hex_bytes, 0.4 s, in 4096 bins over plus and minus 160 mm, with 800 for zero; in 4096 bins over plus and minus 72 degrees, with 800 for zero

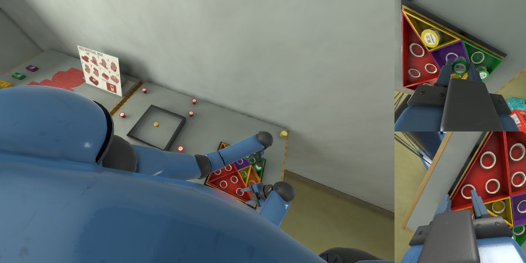R 263 785 46, -38 92 -2, -28 -9 95, 50. L 301 763 264, -1 100 0, 99 1 -17, 40. Base. Camera 850, 0 87 49, 100 0 0

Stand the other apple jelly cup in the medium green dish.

800800800800800800771824A478188007FF7E69B1800800800
